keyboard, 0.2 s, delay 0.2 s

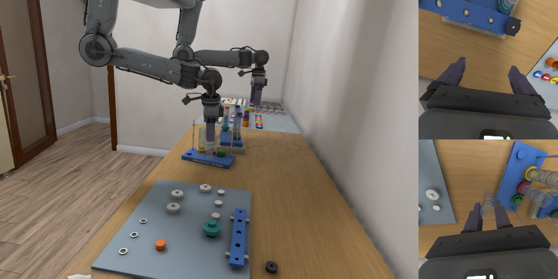R 21 285 909, 5 99 10, -7 -10 99, 29. L 243 206 1286, 0 100 0, -2 0 100, 94. Base. Camera 428, 2 31 95, 100 -6 0

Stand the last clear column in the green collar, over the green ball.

R> d18 r4 w36 i2 q2 l1 x5
